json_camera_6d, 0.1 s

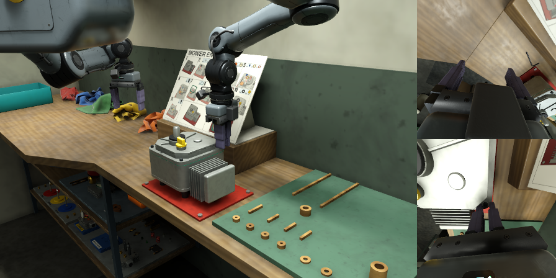R 42 11 1063, 4 94 35, 60 -30 74, 15. L -291 -121 1325, 4 94 34, 94 8 -34, 94. Base. Camera 521, -4 -94 -34
{"right": {"position": [0.042, 0.011, 1.063], "rotation": [-0.800, -0.181, 0.572, 0.599, -0.303, 0.742], "gripper": 0.015}, "left": {"position": [-0.291, -0.121, 1.325], "rotation": [0.345, -0.333, 0.878, 0.938, 0.084, -0.337], "gripper": 0.094}, "base": [0.000, 0.000, 0.000]}

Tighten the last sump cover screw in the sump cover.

{"right": {"position": [0.043, 0.010, 1.066], "rotation": [-0.940, -0.088, 0.329, 0.339, -0.341, 0.877], "gripper": 0.012}, "left": {"position": [-0.291, -0.121, 1.325], "rotation": [0.345, -0.333, 0.878, 0.938, 0.084, -0.337], "gripper": 0.094}, "base": [0.000, 0.000, 0.000]}
